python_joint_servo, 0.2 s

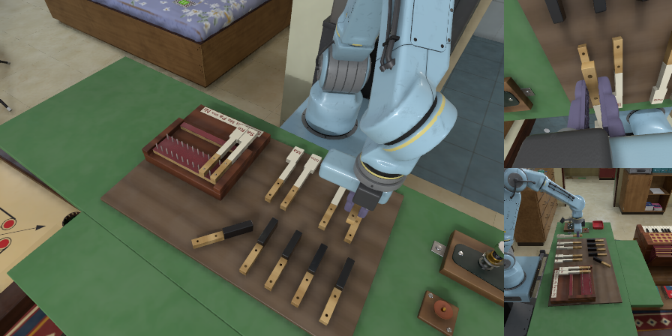R joints -28 18 -1 110 -16 61 6, 452 201 88, 0 1 -100, 6 -100 -1, 11. Torso joints 399. Camera 787 209 520, -54 -36 -76, -57 82 1
arm.servo_j([-0.491, 0.306, -0.025, 1.916, -0.273, 1.072, 0.112])
arm.gripper.move(0.011)
torso.move(0.399)

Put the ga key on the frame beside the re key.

arm.servo_j([-0.399, 0.268, -0.048, 1.945, -0.272, 1.086, -0.010])
arm.gripper.move(0.000)
